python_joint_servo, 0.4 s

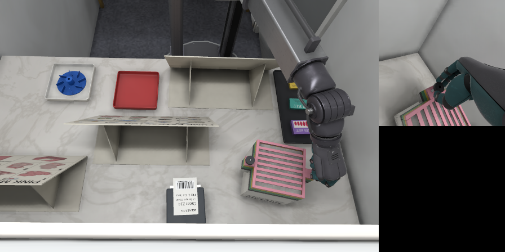R joints -12 93 270 6 -57 -10, 880 216 208, 0 0 -100, 93 36 0, 18, tips 15 31 122, 24 64 123, 6 64 122, -8 28 65, -17 31 57. Torso joints 704. Base. Camera 1035 -166 902, -40 4 -92, 3 100 3
arm.servo_j([-0.217, 1.631, 0.270, 0.107, -0.991, -0.180])
arm.gripper.move(0.018)
arm.move_thumb(0.015, 0.031, 0.122)
arm.move_index(0.024, 0.064, 0.123)
arm.move_middle(0.006, 0.064, 0.122)
arm.move_ring(-0.008, 0.028, 0.065)
arm.move_little(-0.017, 0.031, 0.057)
torso.move(0.704)
base.move(0.000, 0.000, 0.000)

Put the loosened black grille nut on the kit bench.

arm.servo_j([-0.203, 1.635, 0.247, 0.085, -0.993, -0.145])
arm.gripper.move(0.004)
arm.move_thumb(0.016, 0.044, 0.117)
arm.move_index(0.023, 0.057, 0.121)
arm.move_middle(0.006, 0.057, 0.120)
arm.move_ring(-0.008, 0.028, 0.063)
arm.move_little(-0.016, 0.031, 0.057)
